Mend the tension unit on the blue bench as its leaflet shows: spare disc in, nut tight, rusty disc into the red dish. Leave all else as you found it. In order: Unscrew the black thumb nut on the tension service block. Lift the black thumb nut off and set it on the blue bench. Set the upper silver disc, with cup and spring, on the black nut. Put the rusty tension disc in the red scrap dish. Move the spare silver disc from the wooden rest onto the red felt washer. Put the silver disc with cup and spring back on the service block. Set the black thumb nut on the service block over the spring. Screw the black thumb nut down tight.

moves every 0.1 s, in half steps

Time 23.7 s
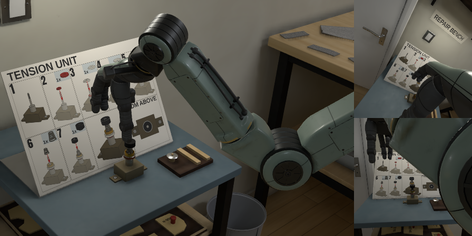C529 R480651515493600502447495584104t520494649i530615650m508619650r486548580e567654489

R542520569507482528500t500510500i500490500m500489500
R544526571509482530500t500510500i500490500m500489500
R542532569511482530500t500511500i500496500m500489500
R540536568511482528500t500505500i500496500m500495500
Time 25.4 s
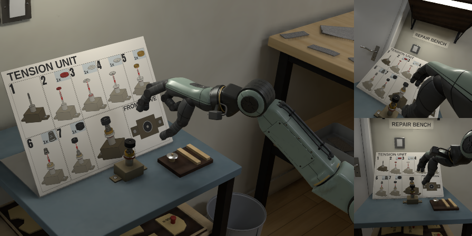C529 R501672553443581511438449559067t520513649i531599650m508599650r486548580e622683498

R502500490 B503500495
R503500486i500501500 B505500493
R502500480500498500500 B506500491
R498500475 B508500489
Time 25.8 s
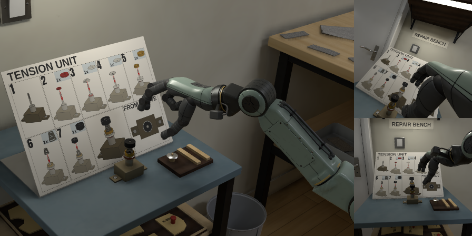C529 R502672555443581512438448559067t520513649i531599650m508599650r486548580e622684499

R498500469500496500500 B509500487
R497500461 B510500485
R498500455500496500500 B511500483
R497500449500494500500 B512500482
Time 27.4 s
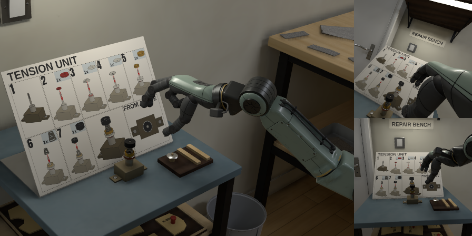C529 R503672558443581514440448561067t520513649i531599650m508599650r486548580e628685516

R490500431500490500500 B514500480
R490500435498490500500 B513500481
R489500441498492500500 B512500482
R490500443500492500500 B511500484
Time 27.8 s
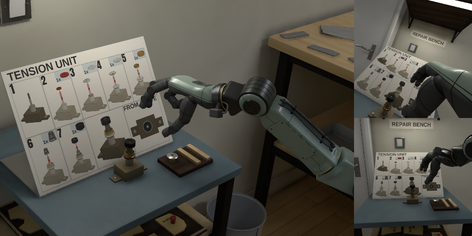C529 R502672557443581513440448560067t520513649i531599650m508599650r486548580e629685521

R491500448500492500500 B510500486
R493498452500492500500 B508500489
R493498460500494500500 B507500490
R494500466498496500500 B506500492
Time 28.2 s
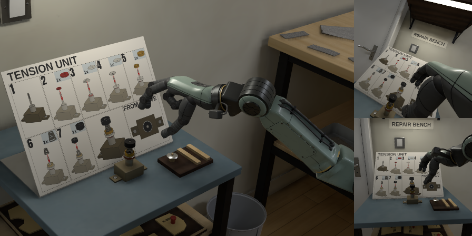C529 R502672556443581513439448559067t520513649i531600650m508599650r486548580e629685525

R493500472498496500500 B504500495
R493500480500496500500 B502500497
R497500485500496500500
R498500489
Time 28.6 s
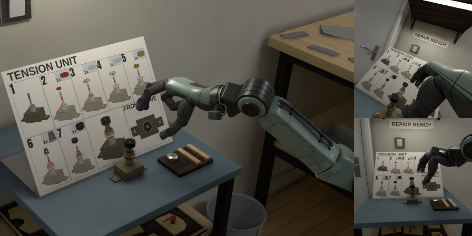C529 R501672554443581512438448559067t520513649i531600650m508599650r486548580e629685526

R498500491500498500500
hold
hold
hold
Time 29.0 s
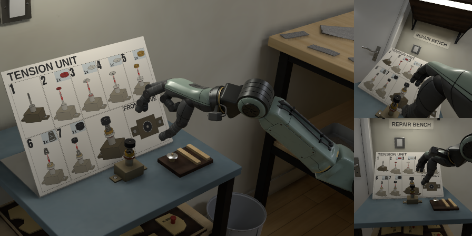C529 R500672553443581511437448558067t520513649i531600650m508599650r486548580e629685526

R492500501499500494500t500503500i500497500m500497500
R484500499497500485500t500506500i500494500m500493500
R472500499497500475500t500510500i500491500m500490500
R464502497494500468500t500510500i500495500m500495500
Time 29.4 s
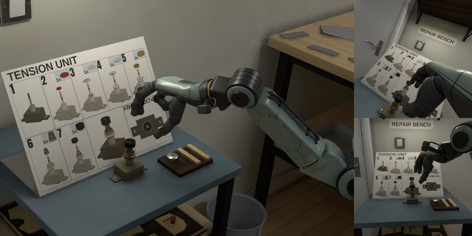C529 R496672552455589509431459559053t520520649i531592650m508591650r486548580e619684527

R462504497494500464500t500504500i500495500m500495500
R464508499494500464500t500503500i500496500m500497500
R465512500492500464500t500502499
R469516500492500464500t501514497i500493498m500493498r500500497
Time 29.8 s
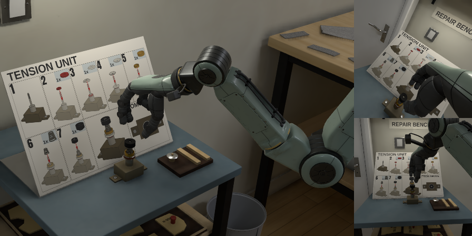C529 R489675552481598503423483561043t520525648i531588650m508587650r486548580e597678529

R474520499494500466500t500501500i500499500m500499500r501500500
R480524500495500471500m500501500r500500501
R490532500497500481500
R498540500499500492500
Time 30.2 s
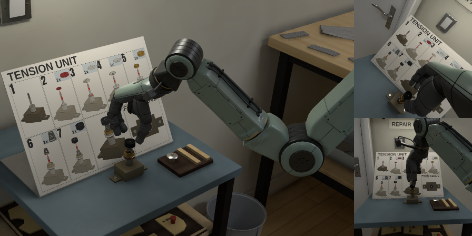C529 R487682552500600500421500561042t520526649i531587650m508587650r487548580e585672530

R500536500
R500524500
R500512500
hold
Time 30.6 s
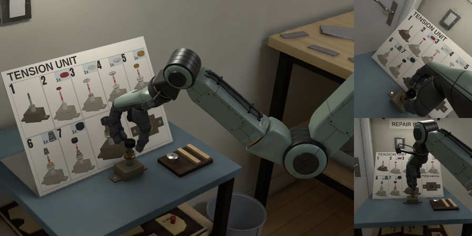C529 R487687552500600500421500561043t520526649i531587650m508587650r486548580e587673530

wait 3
Rt500502500i500498500m500499500
Rt500505500i500495500m500496500
Ri500495500
Rt500504500i500494500m500496500
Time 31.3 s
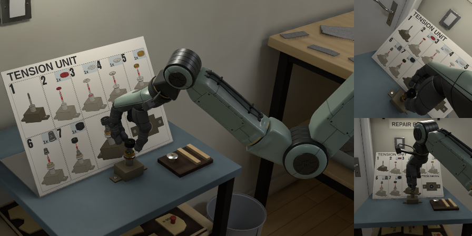C529 R487687552500600500421500561034t520530649i531582650m508584650r486548580e587673530

Rt500504500i500494500m500496500
Ri500494500m500496500
Rt499504500i500494500m500496500
Rt499504500i500494500m500496500
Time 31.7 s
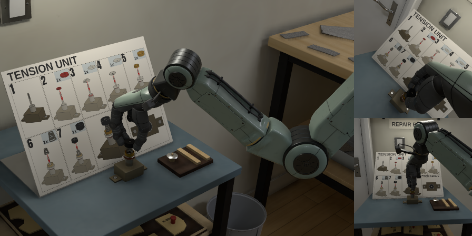C529 R487687552500600500421500561024t520534649i531575650m508579650r486548580e587673530

Rt500504500i500494500m500496500
Rt500499500i500499500m500496500
Rt500499500m500496500
Rm500496500
Rt501507498i499494498m500498499r500500499
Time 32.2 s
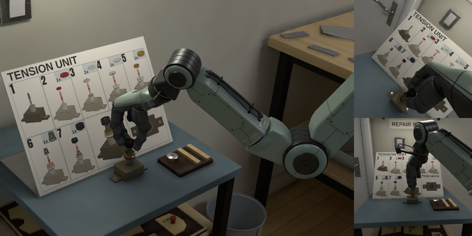C529 R487687552500600500421500561021t519534649i531574650m508574650r486548580e587673530

Rt502521494i498488496m500492496r500500497
Rt504534488i497482494m499486493r500500496
Rt503529490i498484494m499488494
R500498500500498500500t503525491i498486495m499489495r500500496
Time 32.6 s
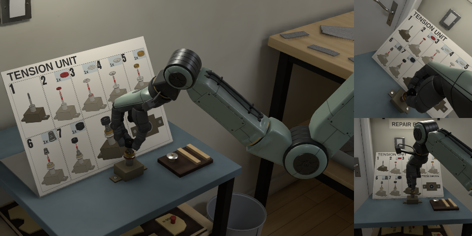C529 R487687552500600500421500561016t519537648i531572650m508573649r486548576e587673530

R500498500500484500500
R500498500500468500500r500500497
R500498500498448500500m500490496r500501497
R500498500498430500500t501526491i497484495m500490496r500501497
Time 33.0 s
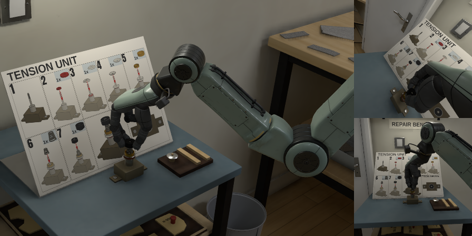C529 R487687552501600500406500534016t523537648i531573650m507572649r486549572e589674533

R500498500500424500500t500530489i497482493m500489495r500501497
R500498498500424500500t498524492i497484495m500492497r500501497
R500498498498422500500t498527490i497483494m500490496r500501497
R500500500498420500500t501531488i497482493m499488494r500501498
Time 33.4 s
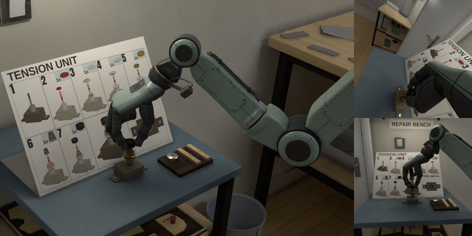C529 R487687552501600500403501475016t519537648i531572650m508573649r486550568e587672540

R500500502498424500500t503535485i497481492m499485492r500502499
R500498500498452500500m499485493r500501499
R500498500500482500500
R500498502500498500500
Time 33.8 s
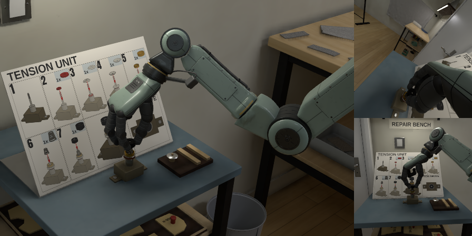C529 R487687552500600500415500447016t519537648i532571650m507573649r486552567e582668545

hold
Rt502526491i497486495m500489495
Rt501510497i499495498m500496498
Rt500499500i499500500m499500500
Ri500501500m500501500
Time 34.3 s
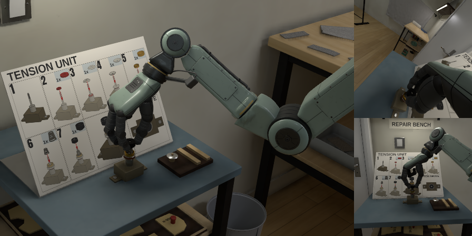C529 R487687552500600500415500448019t519535648i532573650m507574649r486552567e582668545

hold
Rt500500499i500500499m500501500
Rt500498500i500502500m500502500
Rt500494500i500508500m500507500r500499503
R500500498t500491500i500513499m501510500r500497507
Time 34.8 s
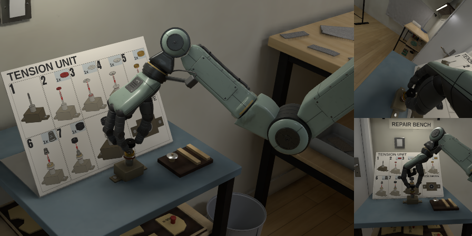C529 R487687552500600500415500448028t519531648i532578650m507579649r486551569e582667545

R500500498t500490500i499513499m501512500r500497509
Rt500490500i499511500m501512500r500498508
Rt500490501i499510501m500511501r500500505
Rr500500503
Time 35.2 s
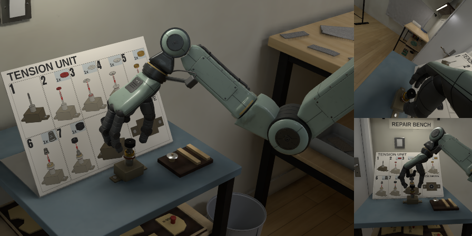C529 R487687552500600500415500448056t519519649i531593650m508594650r486548578e582668545

Rr500500502
Rm500501500
hold
hold
R493500495
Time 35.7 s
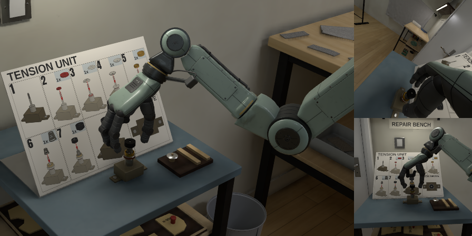C529 R486687552500600500415500448060t519516649i531595650m508596650r487548580e582668545

R485502491
R482502488
R482502487
R484502489
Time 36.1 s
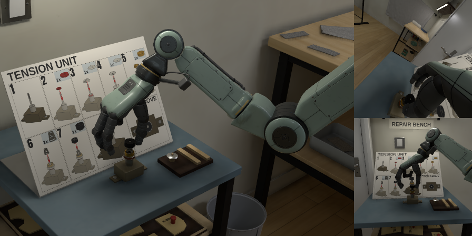C529 R482687549501600500415500448061t519515649i531595650m508596650r487548580e579666545

R485502493
R484502501
R478502508t500506500
R474500507t500509499
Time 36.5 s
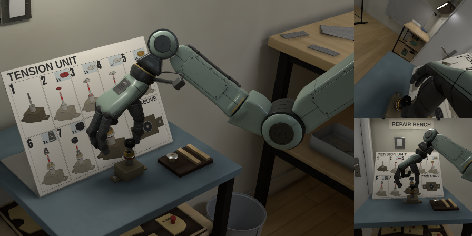C529 R479687550501600500415501448068t519509649i531595650m508596650r487548580e577664545

R475500502t500512499
R479500490t502512499
R486500479t503511500
R497500473t505510500
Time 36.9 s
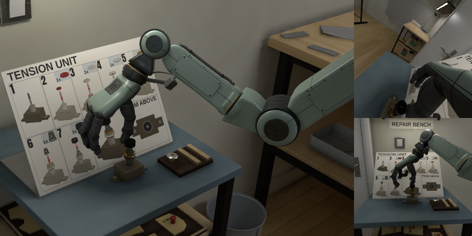C529 R475687549501600500415500447057t514520648i531595650m508596650r487548580e574662545

R506500469t508506500
R516500470t509502500
R524502478t510496501
R528504491t507492502
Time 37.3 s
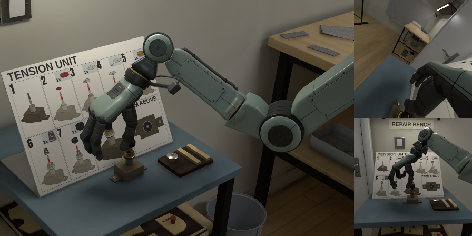C529 R477687543500600500415500447049t523527647i531595650m508596650r487548580e576664542

R528504503t504489502
R522502514t500489501
R514500521t497490500
R506500523t495493500
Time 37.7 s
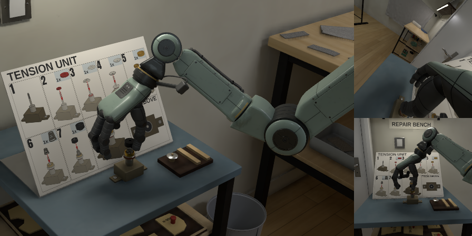C529 R482687545500600500415500448060t527516649i531595650m508596650r487548580e579666543

R497500526t493494500
R487500526t492497500
R480500521t491501500
R475500512t492505500
